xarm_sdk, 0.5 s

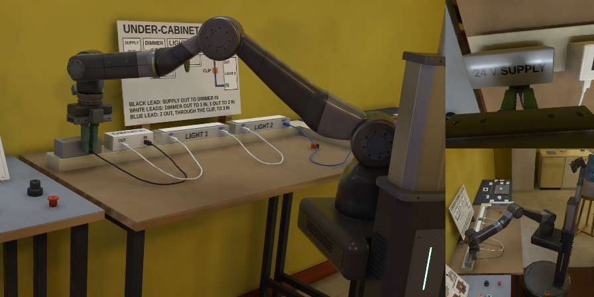R 414 648 62, 0 0 -100, 48 -88 0, 11. Base. Camera -1132 701 487, 93 -26 -25, -24 -97 8
arm.set_servo_cartesian([414.4, 647.6, 62.2, -180.0, -0.2, 28.4])
arm.set_gripper_position(84)
base.move(0.0, 0.0, 0.0)

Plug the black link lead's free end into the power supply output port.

arm.set_servo_cartesian([413.3, 647.5, 62.6, -180.0, -0.1, 28.5])
arm.set_gripper_position(223)
base.move(-0.2, -0.2, 0.0)
